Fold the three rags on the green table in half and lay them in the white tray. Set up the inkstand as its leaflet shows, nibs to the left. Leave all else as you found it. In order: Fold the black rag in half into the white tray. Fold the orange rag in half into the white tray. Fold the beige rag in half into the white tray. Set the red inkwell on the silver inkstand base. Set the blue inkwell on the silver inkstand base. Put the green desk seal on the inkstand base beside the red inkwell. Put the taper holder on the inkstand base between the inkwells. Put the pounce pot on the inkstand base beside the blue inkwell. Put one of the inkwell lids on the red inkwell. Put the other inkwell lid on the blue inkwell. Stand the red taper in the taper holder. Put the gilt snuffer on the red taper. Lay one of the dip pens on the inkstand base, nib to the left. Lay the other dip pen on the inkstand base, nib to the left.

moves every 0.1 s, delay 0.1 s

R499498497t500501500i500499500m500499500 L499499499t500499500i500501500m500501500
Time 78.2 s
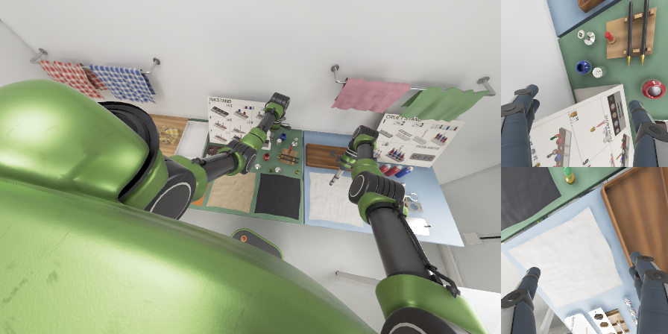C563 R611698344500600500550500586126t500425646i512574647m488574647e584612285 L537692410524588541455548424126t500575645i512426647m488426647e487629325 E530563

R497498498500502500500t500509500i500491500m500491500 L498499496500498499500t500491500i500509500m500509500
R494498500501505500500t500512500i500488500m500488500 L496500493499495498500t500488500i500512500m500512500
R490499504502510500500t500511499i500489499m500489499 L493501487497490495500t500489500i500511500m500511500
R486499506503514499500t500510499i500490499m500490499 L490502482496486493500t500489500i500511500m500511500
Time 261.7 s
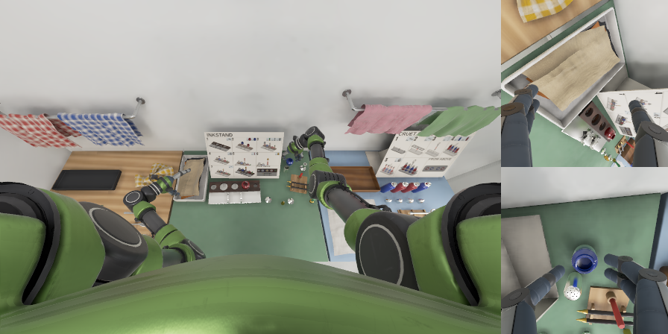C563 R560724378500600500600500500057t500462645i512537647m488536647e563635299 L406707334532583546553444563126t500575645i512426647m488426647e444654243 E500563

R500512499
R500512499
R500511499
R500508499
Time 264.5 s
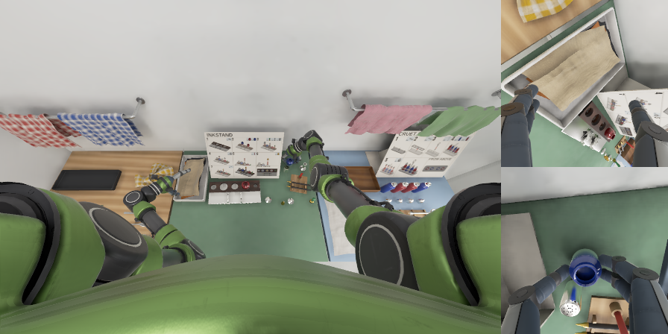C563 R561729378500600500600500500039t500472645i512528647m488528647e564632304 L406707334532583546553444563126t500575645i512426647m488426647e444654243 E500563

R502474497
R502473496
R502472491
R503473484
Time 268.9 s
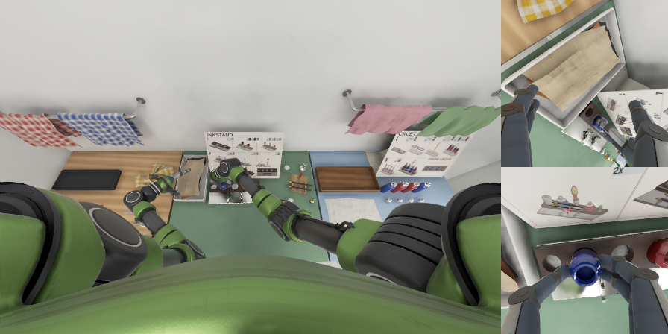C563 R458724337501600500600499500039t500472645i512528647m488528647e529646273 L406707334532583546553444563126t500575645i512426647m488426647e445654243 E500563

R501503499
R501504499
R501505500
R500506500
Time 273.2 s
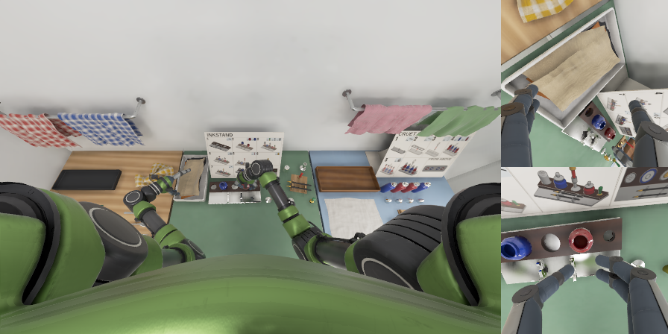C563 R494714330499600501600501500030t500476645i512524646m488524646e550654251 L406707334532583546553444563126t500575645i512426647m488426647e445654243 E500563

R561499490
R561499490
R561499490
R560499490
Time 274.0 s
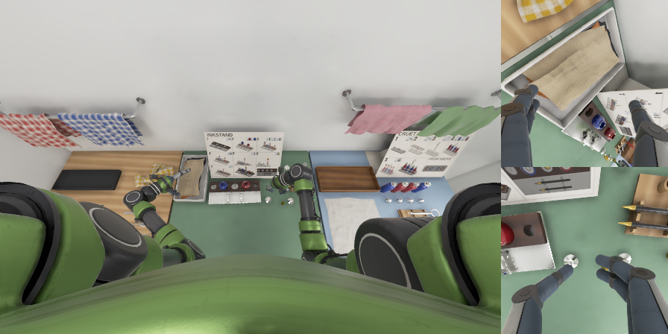C563 R536714323499600501600501500032t500475646i512524647m488524647e553654236 L406707334532583546553444563126t500575645i512426647m488426647e444654244 E500563

R561499490
R560499490
R561499490
R560499491
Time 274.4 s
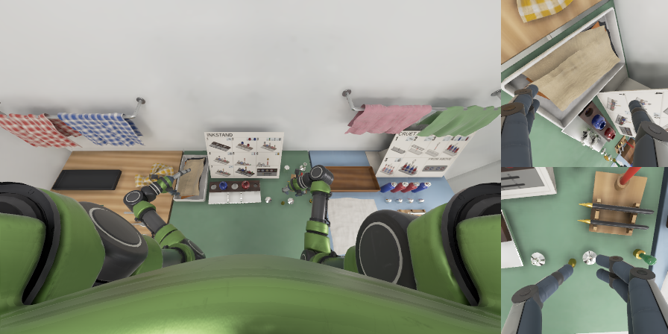C563 R556714320499600501600501500032t500475646i512524647m488524647e550654237 L406707334532583546553444563126t500575645i512426647m488426647e444654244 E500563

R554502492
R546505493
R538509493
R533510495
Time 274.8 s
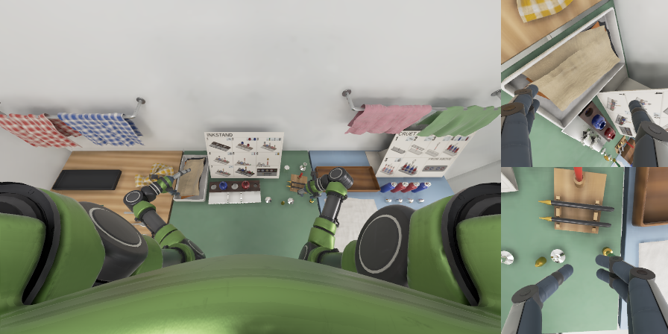C563 R575714317499600501600501500032t500475646i512524647m488524647e551654241 L406707334532583546553444563126t500575645i512426647m488426647e444654244 E500563

R527509495
R521506497
R512504497
R506502498
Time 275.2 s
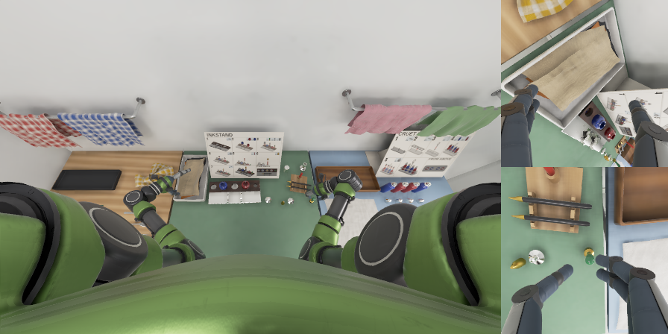C563 R585717316500600501600500500032t500475646i512524647m488524647e553654245 L406707334532583546553444563126t500575645i512426647m488426647e444654244 E500563

hold
hold
hold
R499501500
R499504500
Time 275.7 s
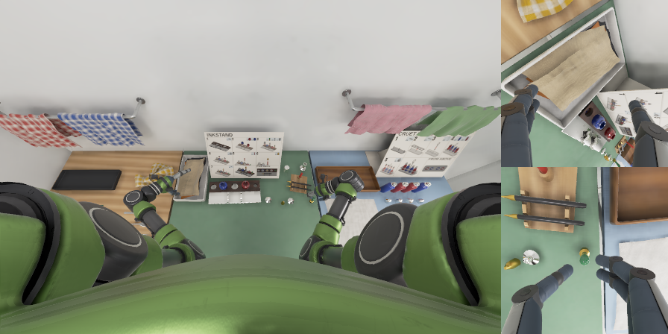C563 R586718315500600500600500500032t500475646i512524647m488524647e553654245 L406707334532583546553444563126t500575645i512426647m488426647e444654244 E500563

R498508500
R498510499499501500500
R499511499
R500511499
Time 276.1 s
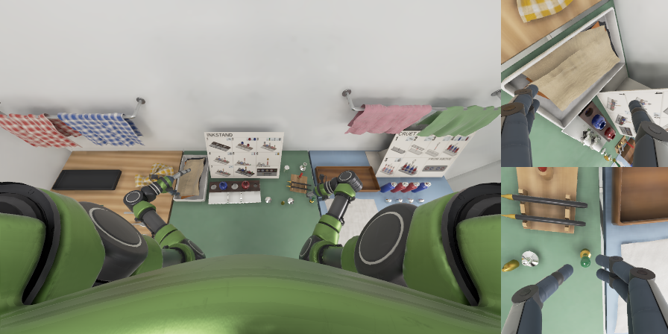C563 R586720316500600500600500500032t500475646i512524647m488524647e553654246 L406707334532583546553444563126t500575645i512426647m488426647e444654244 E500563

R500510500
R500510499
R500508499
R500506499
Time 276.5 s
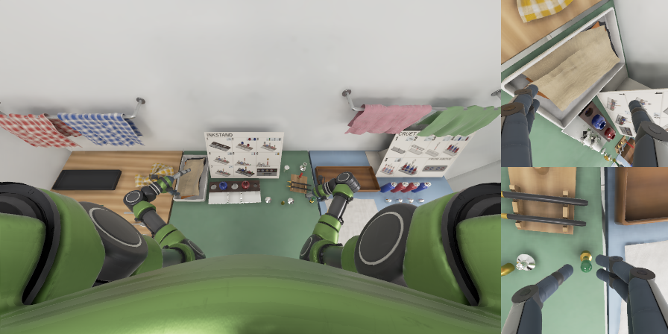C563 R586724316500600499600500499032t500475646i512524647m488524647e554654246 L406707334532583546553444563126t500575645i512426647m488426647e444654244 E500563

R500503499
hold
hold
R500500499
hold
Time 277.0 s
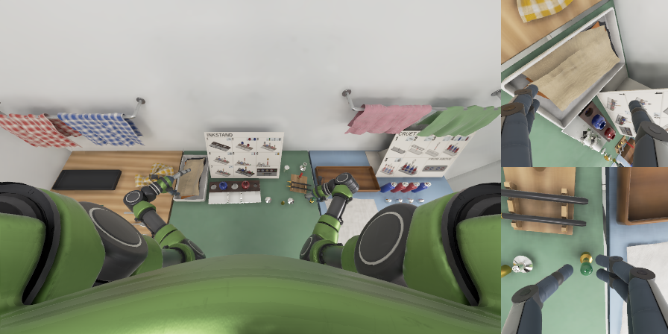C563 R585726315500600499600500499032t500475646i512524647m488524647e554654246 L406707334532583546553444563126t500575645i512426647m488426647e444654244 E500563

hold
R500500499
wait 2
Rt500506500i500495500m500494500
hold
Rt500506500i500495500m500494500
Rt500506500i500495500m500494500
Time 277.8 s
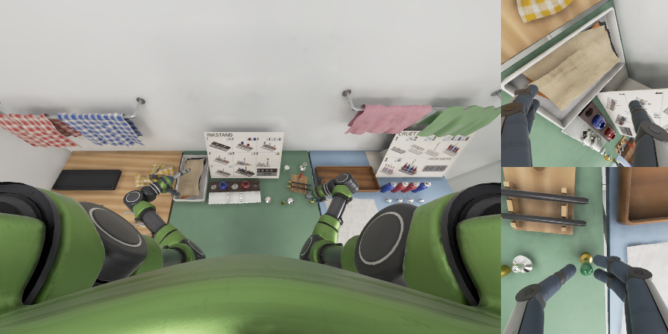C563 R585726315500600499600500499023t500480646i512520647m488520647e554654246 L406707334532583546553444563126t500575645i512426647m488426647e444654244 E500563

Rt500506500i500495500m500494500
Rt500506500i500495500m500494500
Rt500506500i500495500m500494500
Rt500501500i500495500m500494500
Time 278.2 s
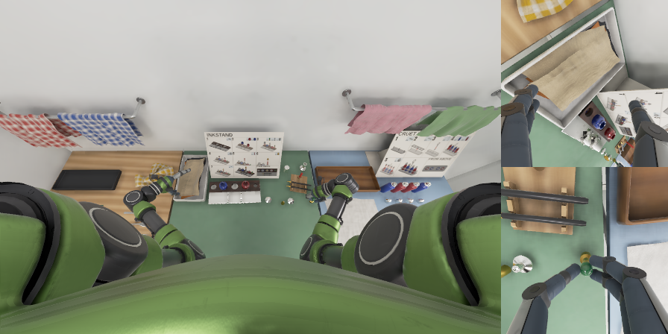C563 R585726315500600499600500499011t500486646i512515647m488514647e554654246 L406707334532583546553444563126t500575645i512426647m488426647e444654244 E500563

R500500500t500502499i500498499m500498499
Rt500506497i500497498m500496498
Rm500497498
hold
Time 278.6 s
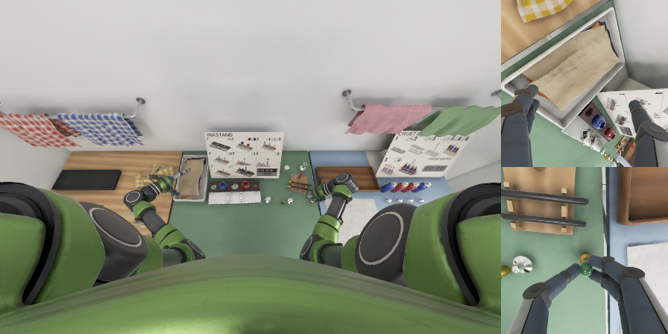C563 R585726316500600499600500499009t500487646i512514647m488512647e554654247 L406707334532583546553444563126t500575645i512426647m488426647e444654244 E500563

hold
hold
R499497499
R499493499
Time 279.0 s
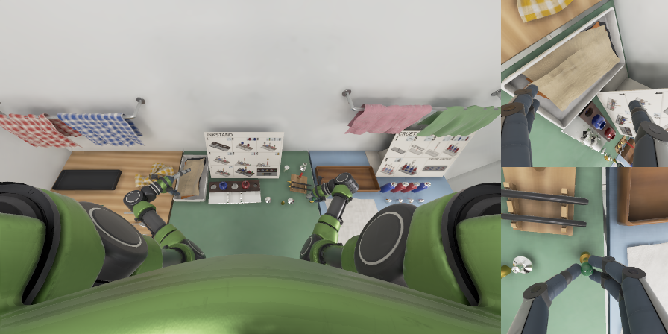C563 R585726316500600499600500499009t500487645i512514646m488513647e554654247 L406707334532583546553444563126t500575645i512426647m488426647e444654244 E500563

R498489499501499500500
R496485499
R487484501
R477483505
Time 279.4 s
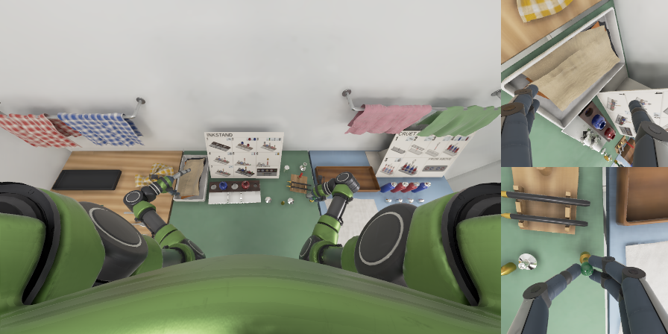C563 R584722316500600500600500500009t500488645i512514646m488513647e553654246 L406707334532583546553444563126t500575645i512426647m488426647e444654244 E500563

R467485507
R463485509
R459487509
R456489511
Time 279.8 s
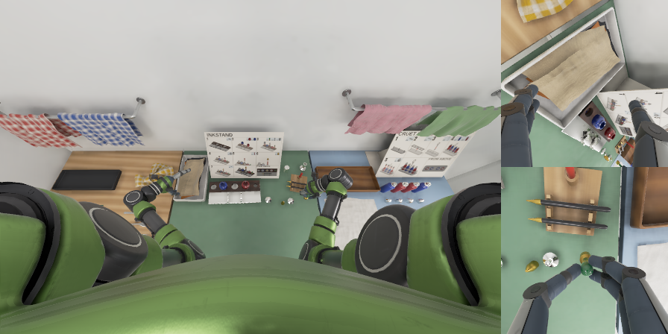C563 R574717319501600500600499500009t500488645i512514646m488513647e552654242 L406707334532583546553444563126t500575645i512426647m488426647e444654244 E500563

R452494512
R448497514
R446499514
R446499514
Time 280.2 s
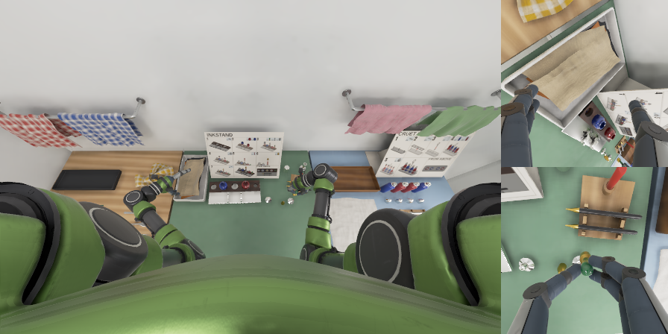C563 R557715323501600500600499500009t500488645i512514646m488513647e551654240 L406707334532583546553444563126t500575645i512426647m488426647e444654244 E500563

R446499514
R446499515
R445499515
R445499515
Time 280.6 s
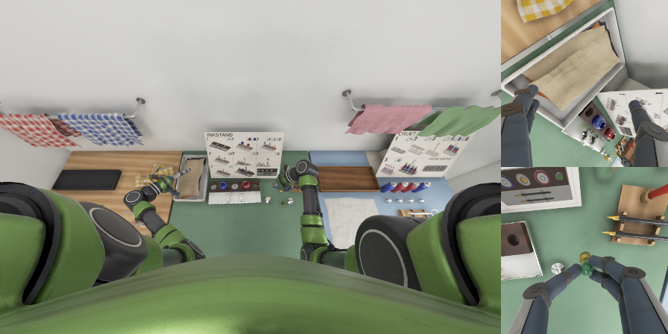C563 R539715328501600500600499500009t500488645i512514646m488513647e553654242 L406707334532583546553444563126t500575645i512426647m488426647e444654244 E500563

R445499514t500504499i500496499m500496498
R447499514
R452501513
R457501511
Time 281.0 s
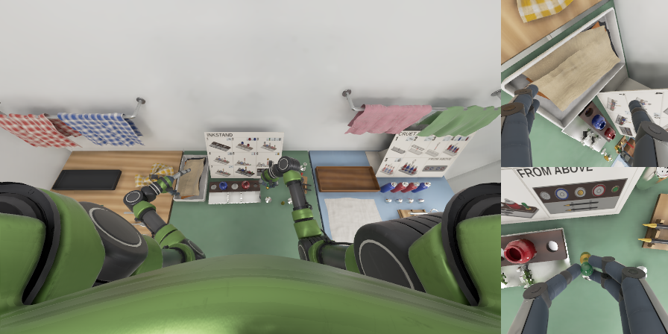C563 R520715334501600500600499500009t500487646i512514647m488512647e552654248 L406707334532583546553444563126t500575645i512426647m488426647e444654243 E500563

R462502510
R467503508
R477505506
R487507503
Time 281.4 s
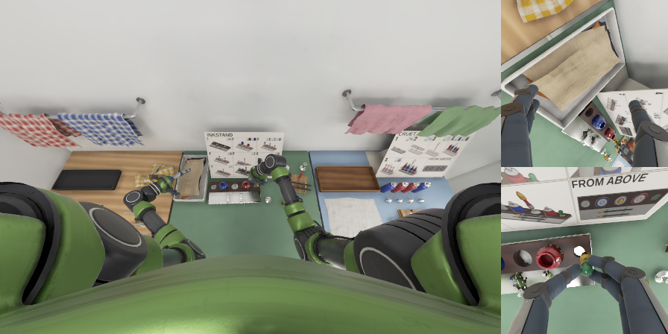C563 R507716337501600500600499500009t500487646i512514647m488512646e550654254 L406707334532583546553444563126t500575645i512426647m488426647e444654243 E500563

R496507500
R500506499
R501504499
hold
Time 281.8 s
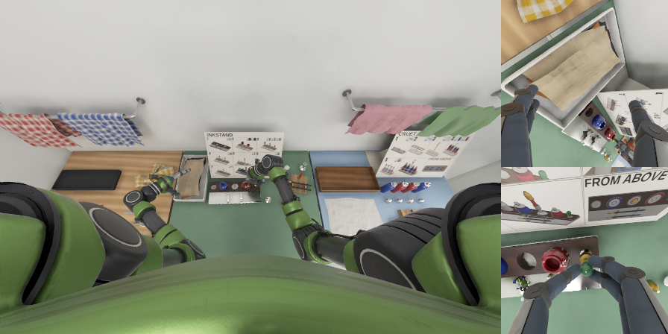C563 R505719338500600500600500500009t500487646i512514647m488512646e549653256 L406707334532583546553444563126t500575645i512426647m488426647e444654243 E500563

hold
hold
R501500500
R501501500
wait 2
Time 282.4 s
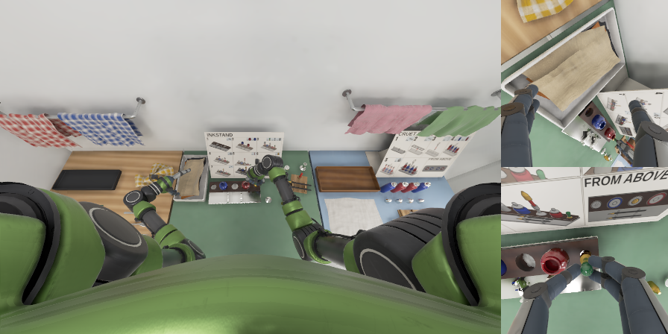C563 R505719338500600500600500500009t500487646i512514647m488512646e549653256 L406707334532583546553444563126t500575645i512426647m488426647e444654243 E500563

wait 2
R501501499
R501502499
R501504499
R500504500
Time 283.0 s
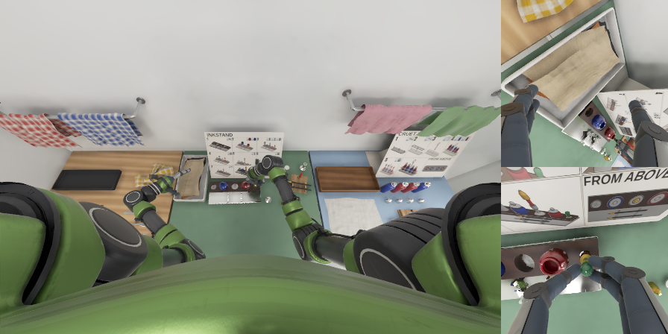C563 R505720338500600500600500500009t500487646i512514647m488512646e549653256 L406707334532583546553444563126t500575645i512426647m488426647e444654243 E500563

R500504500
R500504499
R500504499
R501504499
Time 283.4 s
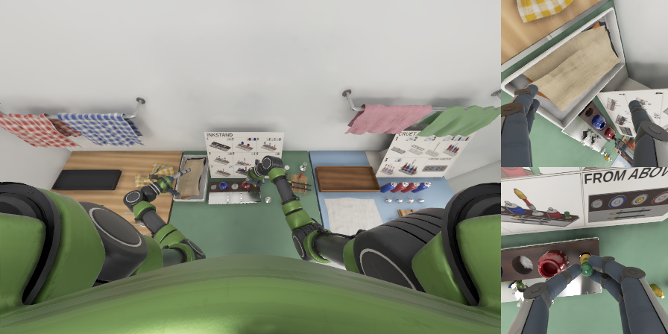C563 R505722338500600500600500500009t500487646i512514647m488512646e549653257 L406707334532583546553444563126t500575645i512426647m488426647e444654243 E500563

R501504499
R501503499
hold
hold
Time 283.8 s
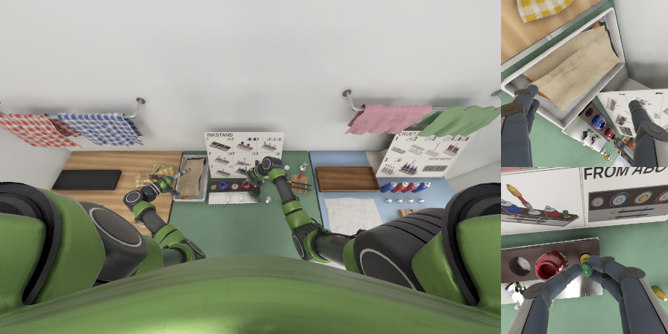C563 R505723338500600500600500500008t500487646i512514647m488512646e549653257 L406707334532583546553444563126t500575645i512426647m488426647e444654243 E500563

Rt500503499i500497499m500498500
Rt500501500i500499500m500499500
Rt500499500i500501500m500501500
Rt500498500i500502500m500502500
Rt500497500i500504500m500503500
Rt500496500i500505500m500505500
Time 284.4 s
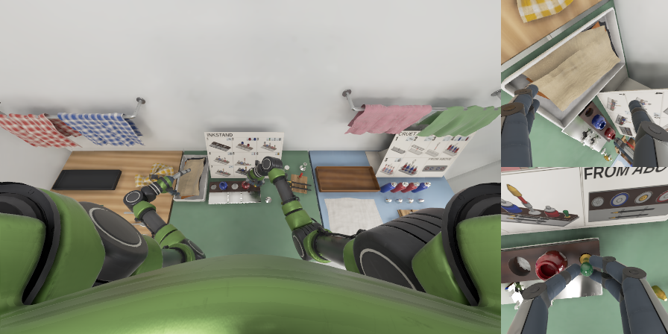C563 R505723338500600500600500500012t500486646i512516647m488514647e549653257 L406707334532583546553444563126t500575645i512426647m488426647e444654243 E500563

Rt500491500i500508500m500509500
Ri500505500
Rm500505500
hold
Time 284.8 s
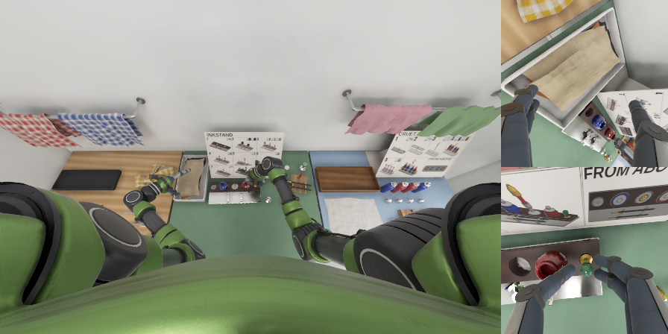C563 R505723338500600500600500500028t500477646i512522647m488522647e549653257 L406707334532583546553444563126t500575645i512426647m488426647e444654243 E500563

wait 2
R500495499500501500500t500499500i500501500m500501500
R500490499
R501483499
R502478499
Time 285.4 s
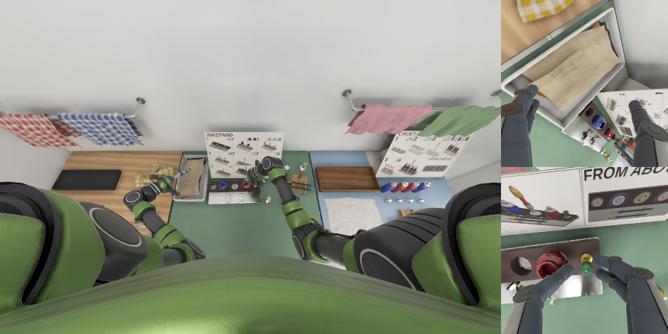C563 R505722338500600500600500499031t500476646i512523647m488524647e549653257 L406707334532583546553444563126t500575645i512426647m488426647e444654243 E500563

R509478500
R518481501
R533487503
R546492505
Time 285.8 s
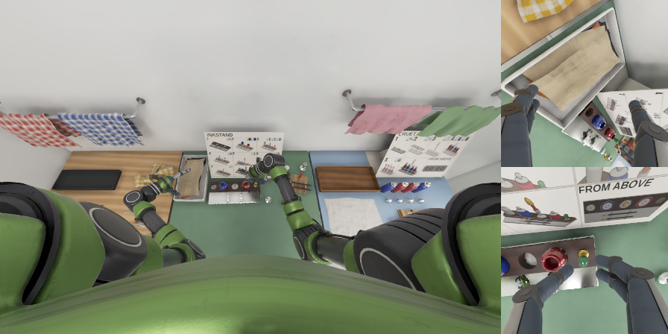C563 R507715339500600500600500499031t500475646i512524647m488524647e550653256 L406707334532583546553444563126t500575645i512426647m488426647e445654243 E500563

R554495507
R558497507
R558497507
R558497507
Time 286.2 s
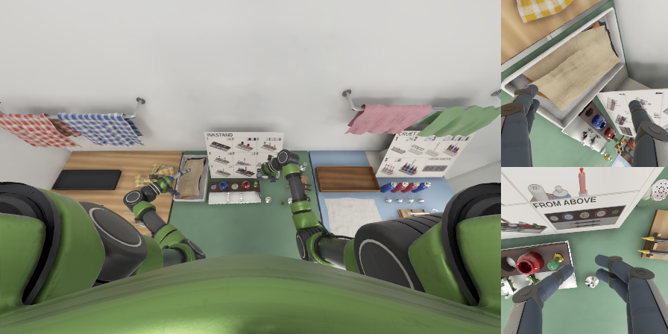C563 R524713341500600500600500499031t500475646i512524647m488524647e552654255 L406707334532583546553444563126t500575645i512426647m488426647e444654243 E500563

R556497508
R555497510
R551498515
R547499521
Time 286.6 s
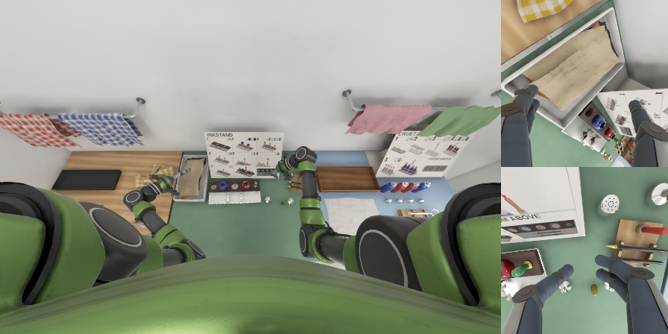C563 R543712344499600500600501499031t500475646i512524647m488524647e554653257 L406707334532583546553444563126t500575645i512426647m488426647e444654243 E500563

R544500525
R543500527
R542500527
R542500527
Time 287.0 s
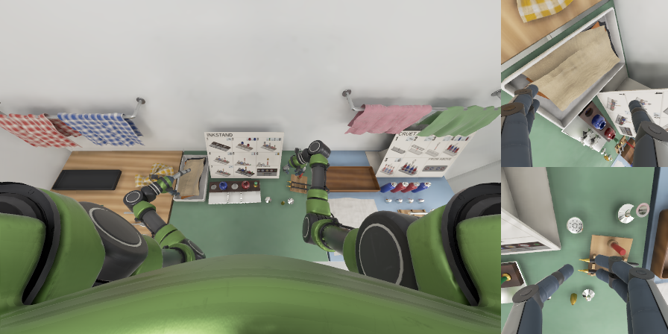C563 R559712351500600500600500499031t500475646i512524647m488524647e558651267 L406707334532583546553444563126t500575645i512426647m488426647e444654243 E500563

R542500527
R540500527
R533503524
R525507520
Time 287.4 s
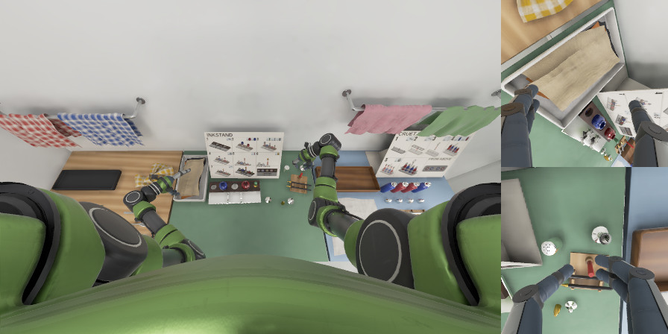C563 R573713361500600500600500499031t500475646i512524647m488524647e564647279 L406707334532583546553444563126t500575645i512426647m488426647e444654243 E500563

R517508516
R512507511
R506503507
R502501502
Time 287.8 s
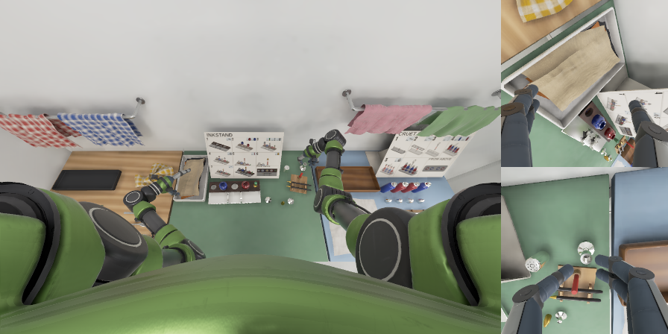C563 R580715367500600500600500499031t500475646i512524647m488524647e569642287 L406707334532583546553444563126t500575645i512426647m488426647e444654243 E500563

hold
hold
R500502499
R499504499
R499507499
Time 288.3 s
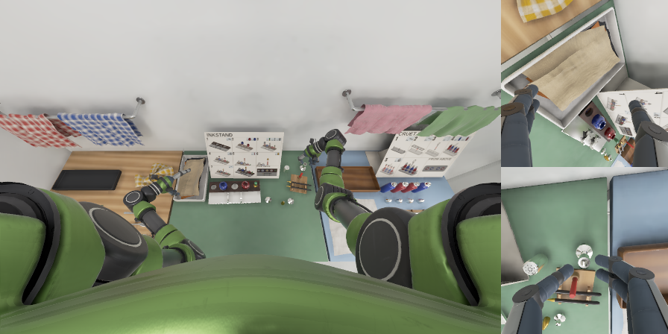C563 R581716368500600500600500499031t500475646i512524647m488524647e569641289 L406707334532583546553444563126t500575645i512426647m488426647e444654243 E500563

R498509499
R498510499
R499509499
R499509499
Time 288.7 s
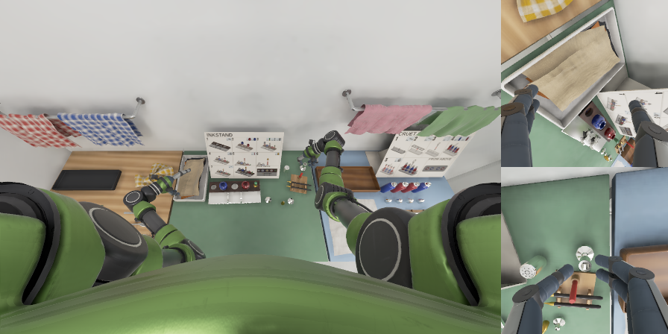C563 R580719368500600500600500499031t500475646i512524647m488524647e569641289 L406707334532583546553444563126t500575645i512426647m488426647e444654243 E500563

R500508499
R500507499
R500505499
R500503499
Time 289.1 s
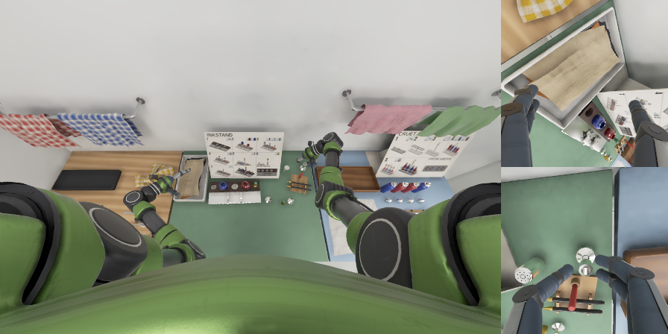C563 R580722368500600500600500499031t500475646i512524647m488524647e570640290 L406707334532583546553444563126t500575645i512426647m488426647e444654243 E500563

hold
hold
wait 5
Rt500506500i500494500m500494500
hold
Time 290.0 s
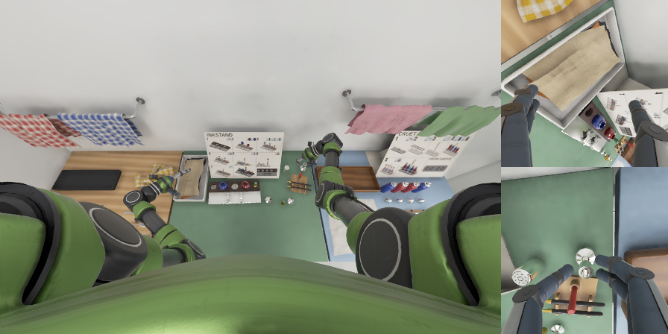C563 R580723368500600500600500499031t500475646i512523647m488524647e570640291 L406707334532583546553444563126t500575645i512426647m488426647e444654243 E500563

Rt500506500i500494500m500494500
Rt500506500i500494500m500494500
Rt500506500i500494500m500494500
Rt500506500i500494500m500494500
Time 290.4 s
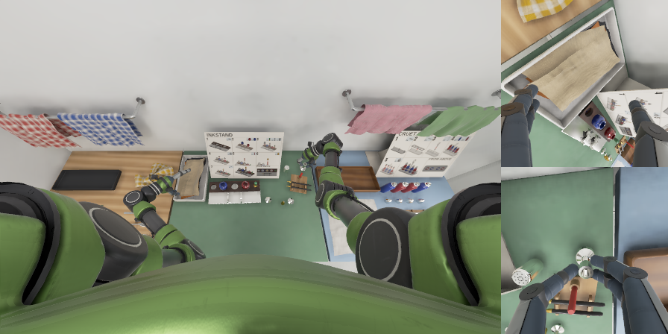C563 R580723368500600500600500499015t500484646i512516647m488516647e570640291 L406707334532583546553444563126t500575645i512426647m488426647e444654243 E500563

Rt500501500i500499500m500494500
Rt500503499i500497499m500498499
Rt500507497i500495498m500496498
R500499499t500506497i500496498m500498498
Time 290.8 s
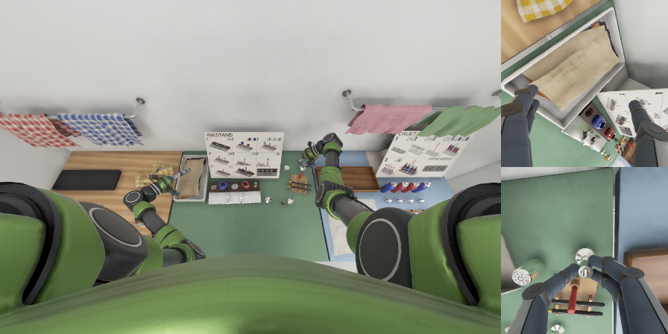C563 R580723368500600500600500499012t500485646i512514647m488513647e570640291 L406707334532583546553444563126t500575645i512426647m488426647e444654243 E500563

hold
Rm500497498
Rt500504499m500496499
hold
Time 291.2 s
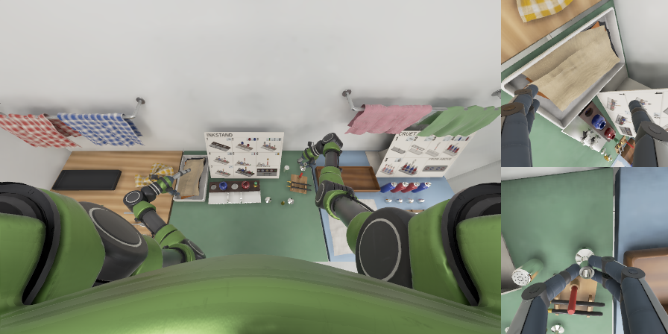C563 R580723368500600500600500499011t500486645i512514647m488514647e570640291 L406707334532583546553444563126t500575645i512426647m488426647e444654243 E500563

hold
R500495499
R500490499t500505498
R500484499500499500500
